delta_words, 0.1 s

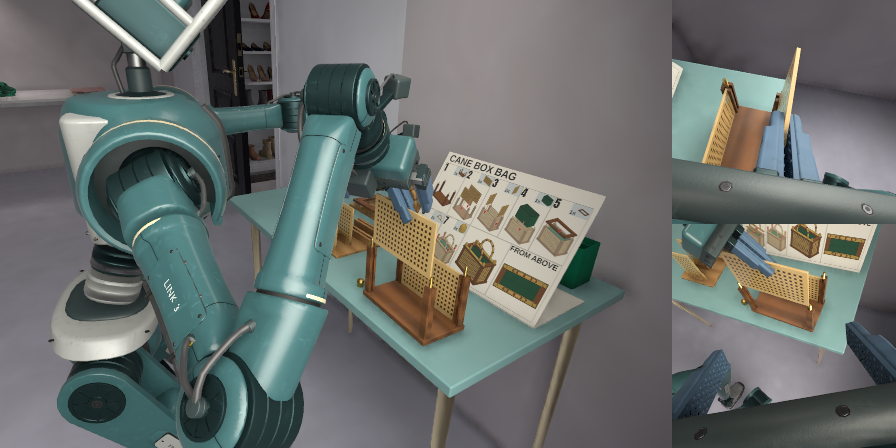R 73 200 568, 32 71 63, 89 -1 -45, 110. L 142 300 739, 36 71 -61, -87 0 -50, 3. Base. Camera 1321, 1 40 92, 100 -2 0

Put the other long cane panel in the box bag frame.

L left 1 down 5 away 1 close 3 B500500500
